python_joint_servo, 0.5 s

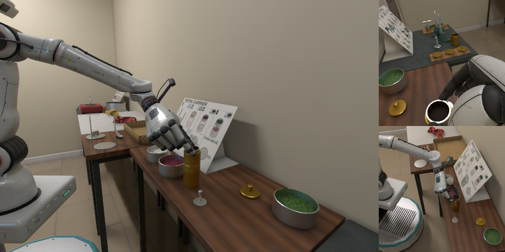R joints -16 6 109 -79 65 136, 694 3 925, 67 1 -74, 2 -100 0, 26, tips 21 35 176, 22 101 178, 9 64 89, -14 61 80, -31 60 72. Torso joints 306. Camera 668 -581 1145, 3 97 -24, 100 -3 3
arm.servo_j([-0.288, 0.101, 1.904, -1.379, 1.127, 2.369])
arm.gripper.move(0.026)
arm.move_thumb(0.021, 0.035, 0.176)
arm.move_index(0.022, 0.101, 0.178)
arm.move_middle(0.009, 0.064, 0.089)
arm.move_ring(-0.014, 0.061, 0.080)
arm.move_little(-0.031, 0.060, 0.072)
torso.move(0.306)

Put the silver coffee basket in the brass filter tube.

arm.servo_j([-0.288, 0.101, 1.903, -1.378, 1.128, 2.368])
arm.gripper.move(0.033)
arm.move_thumb(0.021, 0.030, 0.177)
arm.move_index(0.021, 0.106, 0.178)
arm.move_middle(0.009, 0.065, 0.089)
arm.move_ring(-0.014, 0.061, 0.079)
